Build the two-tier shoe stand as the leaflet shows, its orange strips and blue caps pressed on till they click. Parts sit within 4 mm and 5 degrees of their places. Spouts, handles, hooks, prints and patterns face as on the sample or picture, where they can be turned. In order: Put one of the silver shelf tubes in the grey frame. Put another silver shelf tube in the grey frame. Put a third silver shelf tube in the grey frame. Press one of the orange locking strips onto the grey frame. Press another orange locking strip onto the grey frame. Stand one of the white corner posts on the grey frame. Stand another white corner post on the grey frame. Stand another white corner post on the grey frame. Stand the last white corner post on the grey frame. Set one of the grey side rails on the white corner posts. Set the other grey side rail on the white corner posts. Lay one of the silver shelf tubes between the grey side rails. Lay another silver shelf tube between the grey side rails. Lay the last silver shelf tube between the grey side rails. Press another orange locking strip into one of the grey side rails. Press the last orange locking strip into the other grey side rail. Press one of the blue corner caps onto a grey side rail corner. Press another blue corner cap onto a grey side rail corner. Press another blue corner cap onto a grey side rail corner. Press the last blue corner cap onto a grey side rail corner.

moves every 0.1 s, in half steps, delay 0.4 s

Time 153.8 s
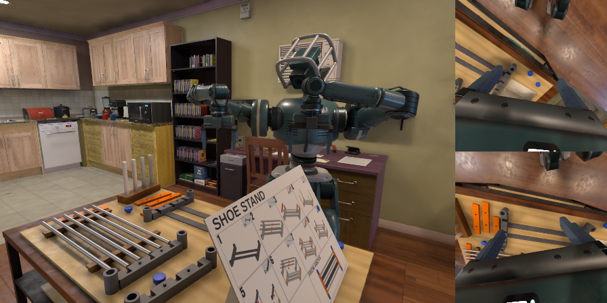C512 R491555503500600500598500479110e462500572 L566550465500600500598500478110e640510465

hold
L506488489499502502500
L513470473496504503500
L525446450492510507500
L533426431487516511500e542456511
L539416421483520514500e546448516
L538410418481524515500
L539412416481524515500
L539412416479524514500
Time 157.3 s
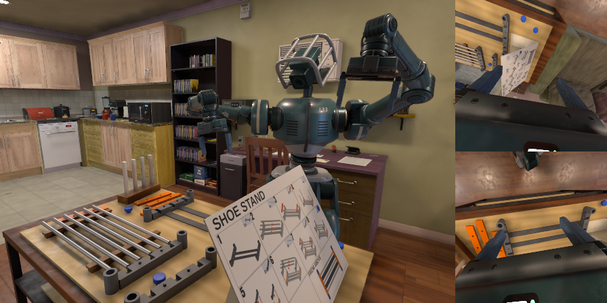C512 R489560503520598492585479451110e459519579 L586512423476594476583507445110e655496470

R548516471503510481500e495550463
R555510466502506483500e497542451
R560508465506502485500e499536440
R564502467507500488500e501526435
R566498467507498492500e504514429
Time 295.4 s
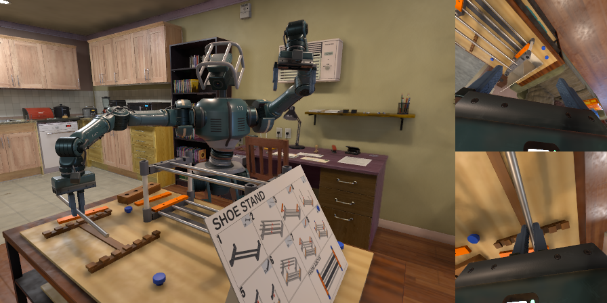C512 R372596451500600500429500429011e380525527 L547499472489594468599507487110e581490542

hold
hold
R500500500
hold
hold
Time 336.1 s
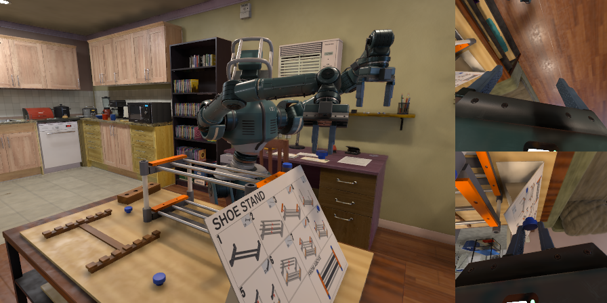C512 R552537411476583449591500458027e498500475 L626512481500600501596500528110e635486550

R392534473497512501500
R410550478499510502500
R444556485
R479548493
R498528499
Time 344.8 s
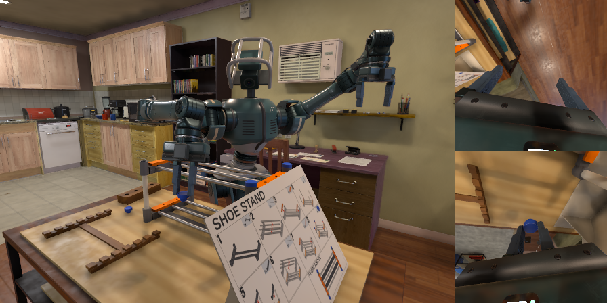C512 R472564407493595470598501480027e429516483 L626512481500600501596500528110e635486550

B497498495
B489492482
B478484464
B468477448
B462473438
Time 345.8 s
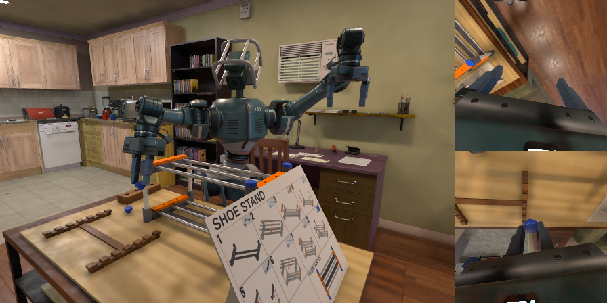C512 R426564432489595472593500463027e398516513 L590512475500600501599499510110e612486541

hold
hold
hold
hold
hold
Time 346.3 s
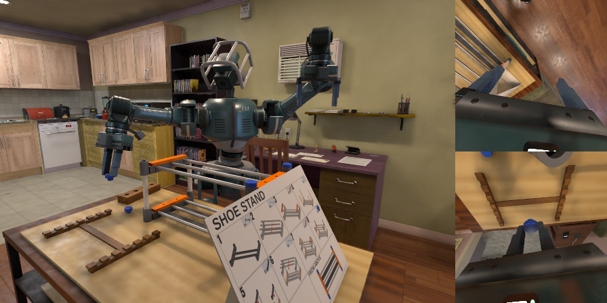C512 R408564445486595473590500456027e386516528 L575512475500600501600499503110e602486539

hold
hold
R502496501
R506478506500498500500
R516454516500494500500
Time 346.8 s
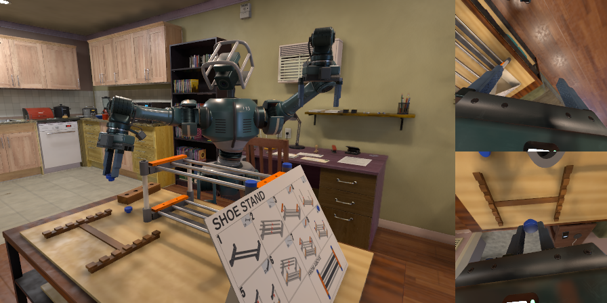C512 R408564444486595473590500456027e386516528 L575512475500600501600500503110e602486539

R540440540500486500500
R563440564500482500500
R576444578500480500500
R575456575500482500500
R554486555500488500500
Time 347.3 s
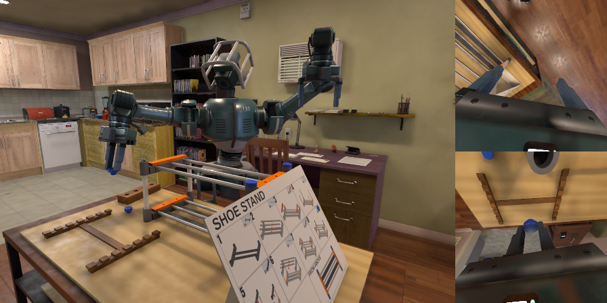C512 R412556448488595472592500460027e385514530 L575512475500600501600500503110e602486539

R530514532
R511520513501498498500
hold
hold
hold
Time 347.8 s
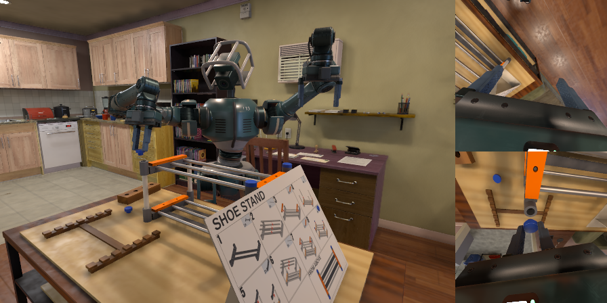C512 R427549464491595470596501472027e382513534 L575512475500600501600500503110e602486539

R500510500502500501500
R500518500503500499500
R501522498
R500522500
R500528500
R500536500
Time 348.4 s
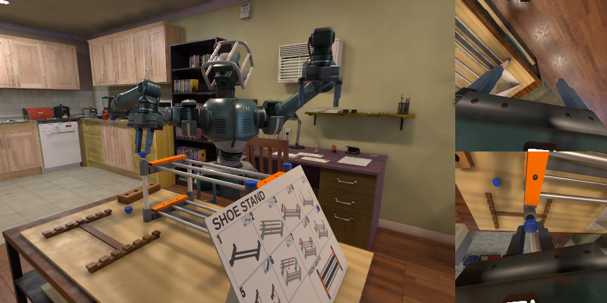C512 R427551465491595471596501473027e382514534 L575512475500600501600500503110e602486539

R500538500e499502502
R497548501
R496548500
R496544500
R495522502
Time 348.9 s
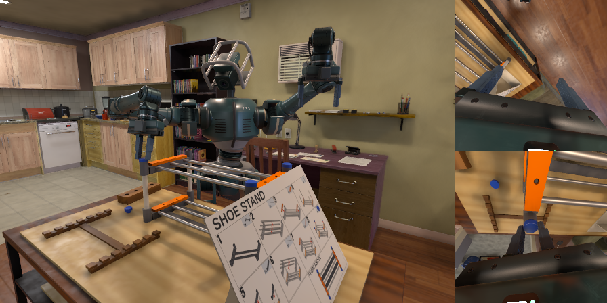C512 R428556464492595469596499473027e381515535 L576512476500600501600500503110e602486539

R495498502
R497494501
R500494500
hold
hold
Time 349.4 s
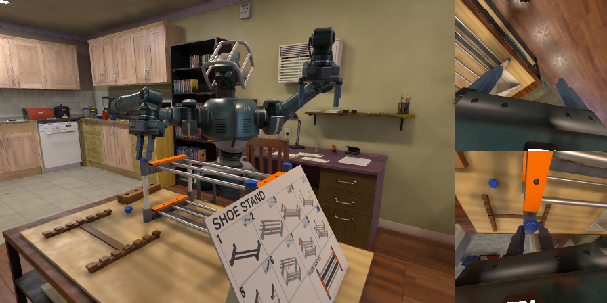C512 R428556465492595469596500473027e381515535 L576512475500600501600500503110e602486539

R500496500
hold
R502500501
R502502501500500500516
hold
hold
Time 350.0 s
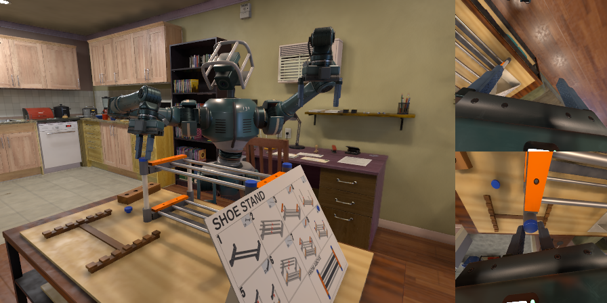C512 R427555464491595471596500473027e382515535 L575512475500600501600500503110e602486539

R500502500
R500498500
R501476507
R498454517501500498500
R476462532504506497500
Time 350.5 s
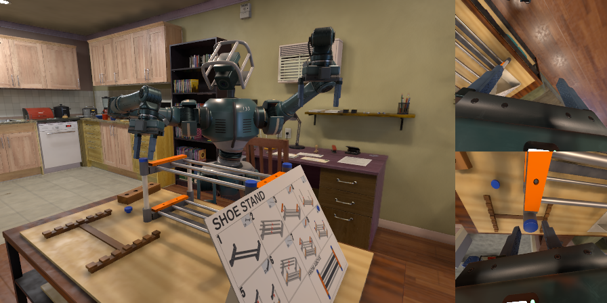C512 R428555465491595470596500473043e382515535 L575512475500600501600500503110e602486539

R444492544507512495500
R419530552512518491500
R409560553515524490500
R422590546519528490500
R444610536519530490500
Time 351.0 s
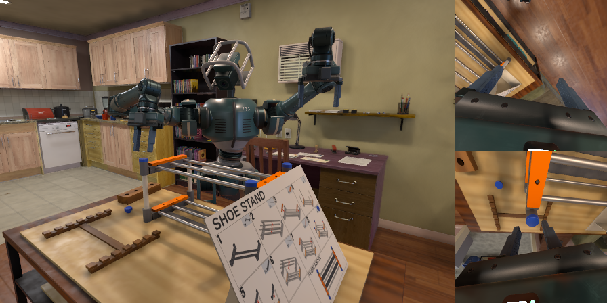C512 R425549469492596472595500470043e379515540 L576512475500600501600500503110e602486539

R470622522519530490500
R483630514518530492500
R493628508516526495500
R499620506514520496500
R501596503508512498500e507500479 Le500500500
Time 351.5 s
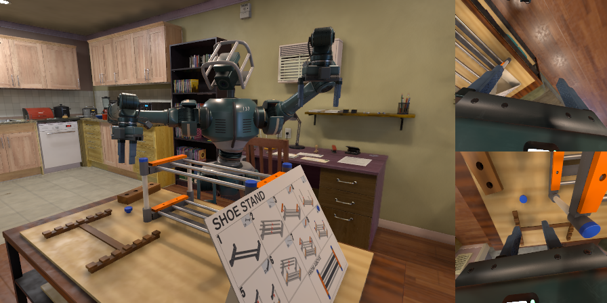C512 R406569480496599488586497449043e373526553 L575512475500600501600500503110e602486539

R500564500503506499500
R500530500
hold
R500500500
hold
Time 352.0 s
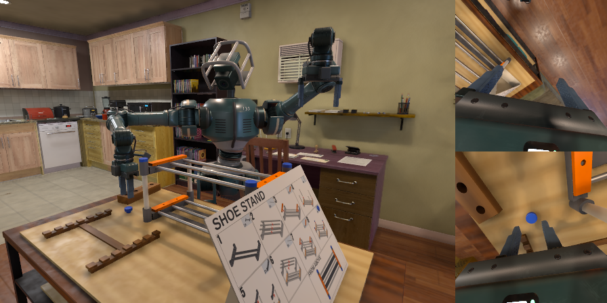C512 R405598482500600501575501434043e374527548 L575512475500600501600500503110e602486539

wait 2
R501514498
R501526498
R500532500
R500530500
R500524500
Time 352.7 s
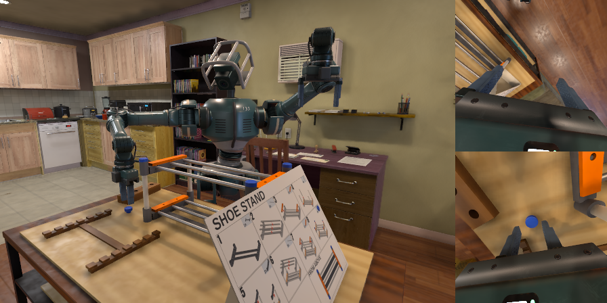C512 R405601482500600500575500434043e374527548 L575512475500600501600500503110e602486539

R500514500
hold
hold
R500500500500500500460
R500500500500500500460
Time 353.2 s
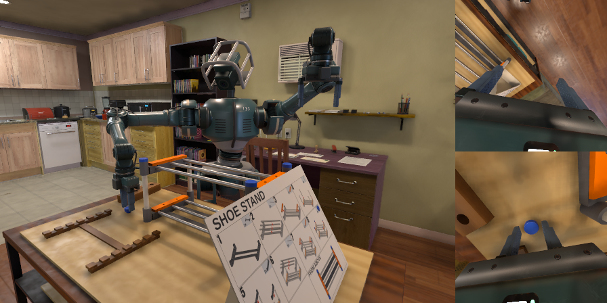C512 R405608482500600500575500434043e375528546 L575512475500600501600500503110e602486539

R500500500500500500461
hold
hold
hold
hold
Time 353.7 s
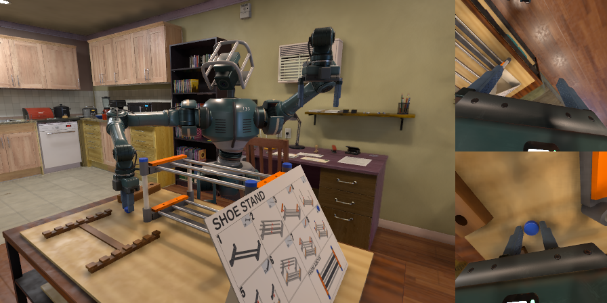C512 R405608482500600500575500434028e375528546 L575512475500600501600500503110e602486539

hold
R500482500
R500464500
R500450500500498500500
R502440501500494500500
R504418500500488500500
R508396502500482500500
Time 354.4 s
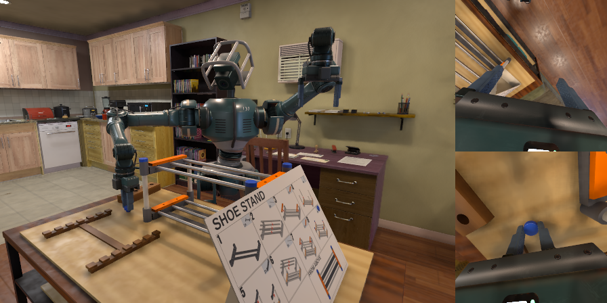C512 R405605482500600500575500434027e374528547 L575512475500600501600500503110e602486539

R520388509501478498500
R536394517503476499500
R554408527502474501500
R572418535500472500500
R584430539500472500500e511470481
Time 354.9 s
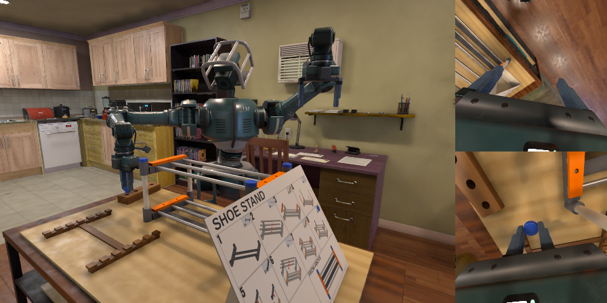C512 R407582483500600500582500443027e373526550 L575512475500600501600500503110e602486539

R591440543502470501500e513466473
R592446544502472501500
R596452546501474498500
R598454547501474498500
R598456547501476498500
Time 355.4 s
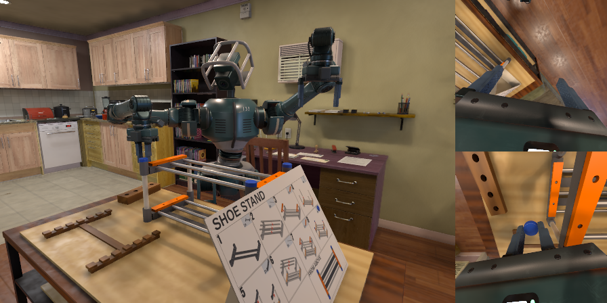C512 R425562492499600499594501465027e375520546 L575512475500600501600500503110e602486539

R598462547501480498500
R592470544501486498500e544450453
R568494530501492498500
R541516518
R515520506
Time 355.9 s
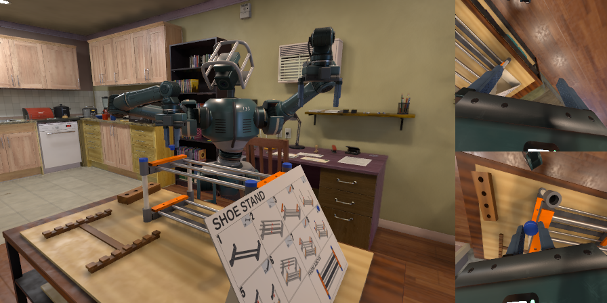C512 R450550504499600500599501486027e383510535 L575512475500600501600500503110e602486539

hold
hold
hold
R500508500499500502500
R500518500
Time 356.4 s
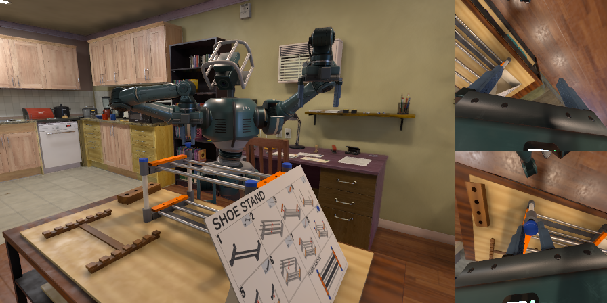C512 R459551509500600500599500490027e388506529 L575512475500600501600500503110e602486539

R500522500501500503500
R500520500
R500526500
R500532500
R498530499
R498534499500500500500
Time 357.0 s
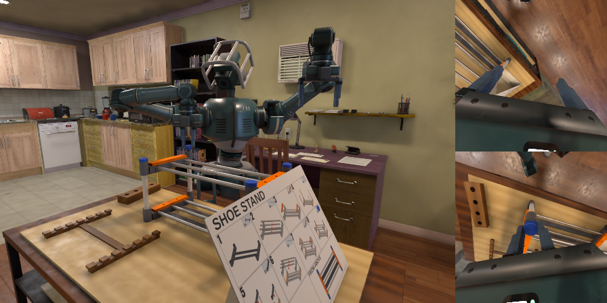C512 R459554509498600500599502490027e388507528 L575512475500600501600500503110e602486539

R498536499
R498532499
R497514501
R497496501e504492502
R500492500
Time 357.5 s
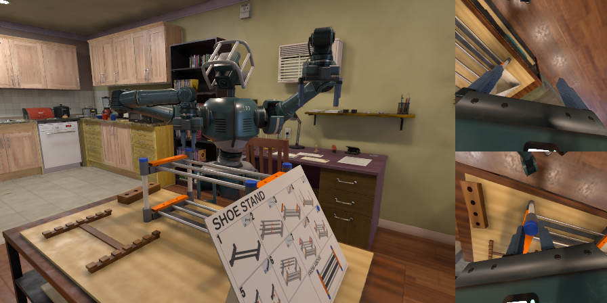C512 R460557509499600499599501489027e388508528 L576512476500600501600500502110e602486539

R500492500
hold
R500496500
hold
hold
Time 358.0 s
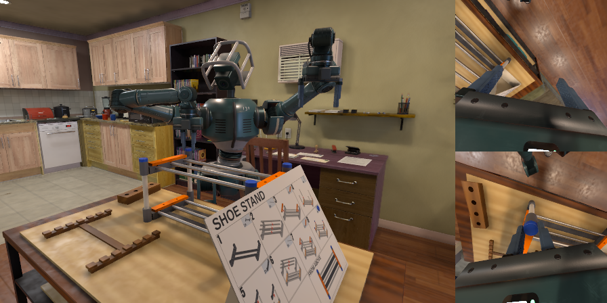C512 R459556509498600500599502490027e388507528 L575512475500600501600500503110e602486539

R501502498
R501504498499500502515
R501504498
R500502500
hold
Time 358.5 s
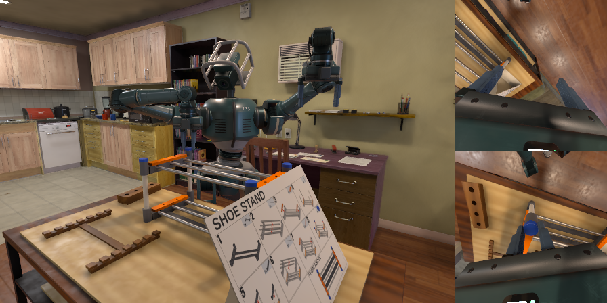C512 R459556509499600500599501490027e388507528 L575512475500600501600500503110e602486539

R500496500
R500472500
R500444504
R496428520
R491424541
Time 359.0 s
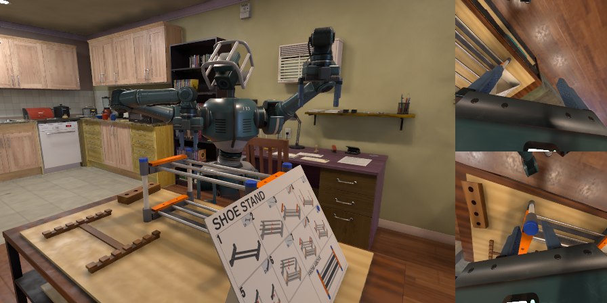C512 R459556508498600500599502490042e388507528 L575512475500600501600500503110e602486539

R488424564e489470533
R486432576500498500500e486472538
R488458564
R491488541
R495504518
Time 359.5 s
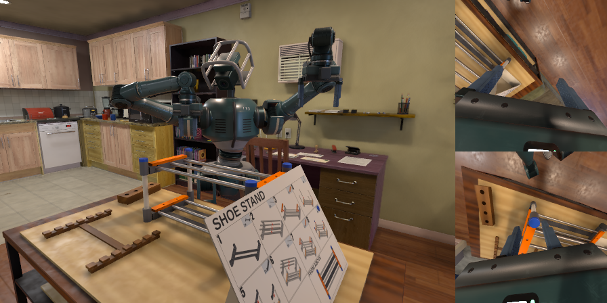C512 R458539516498600499599502489042e388501532 L575512475500600501600500503110e602486539

hold
hold
R502500501
hold
R500500500
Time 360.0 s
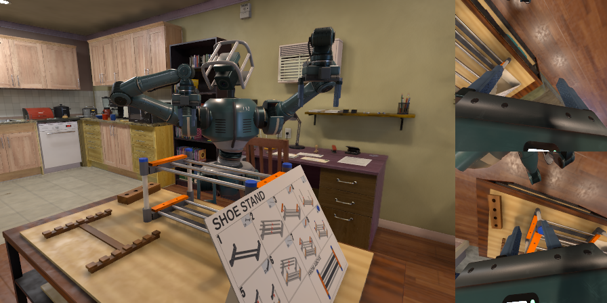C512 R456534525498600499599502490042e386500537 L575512475500600501600500503110e602486539

hold
hold
hold
hold
hold
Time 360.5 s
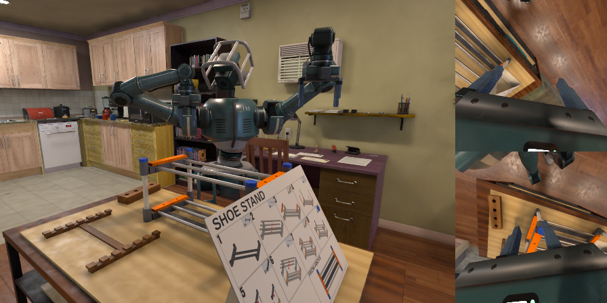C512 R456534525498600499599502490042e386500536 L575512475500600501600500503110e602486539

hold
hold
hold
hold
hold
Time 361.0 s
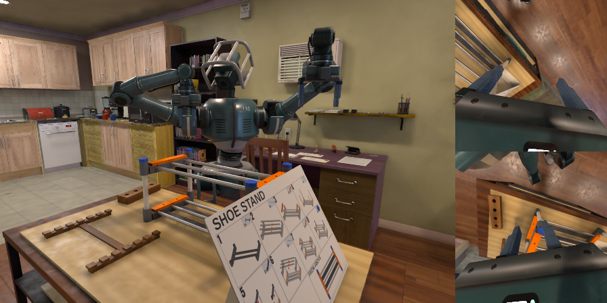C512 R456534525498600499599502490042e386500536 L575512475500600501600500503110e602486539

done
